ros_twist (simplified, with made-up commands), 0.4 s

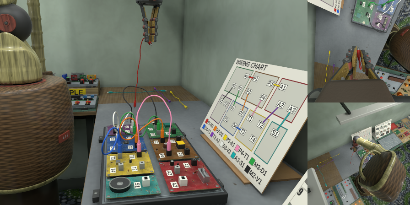R 432 259 1152, 2 -1 -100, -73 -69 -1, 10. Base. Camera 711 -701 1160, -25 93 -26, 96 26 1

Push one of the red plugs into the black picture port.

twist: {linear: {x: 0.000, y: 0.000, z: 0.000}, angular: {x: 0.00, y: 0.00, z: 0.00}}
gripper: {position: 0.007}
cmd_vel: {linear: {x: 0.000, y: 0.000}, angular: {z: 0.000}}
